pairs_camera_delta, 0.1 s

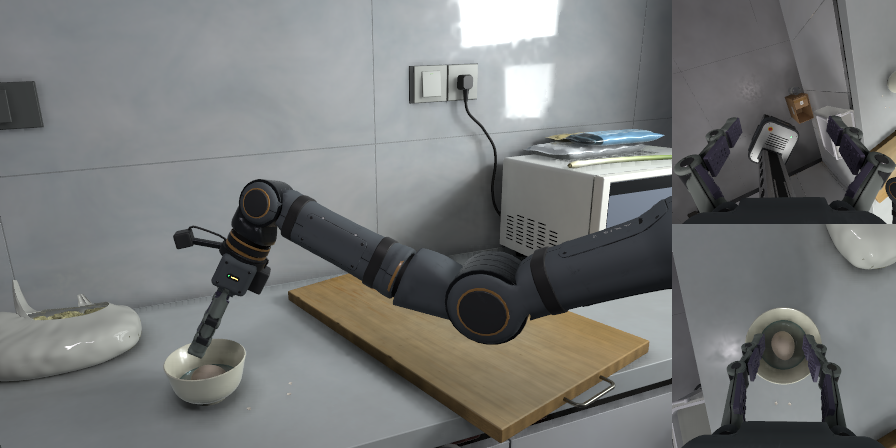R -200 168 766, -46 86 21, -6 -26 96, 52. L -140 145 139, -21 86 47, -3 -49 87, 106. Camera 464, -5 -96 -27

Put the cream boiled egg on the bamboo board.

R: position x=+3 y=+30 z=+8 | L: position x=+0 y=+0 z=+0 rotation rx=+0.0 ry=+0.0 rz=+0.1
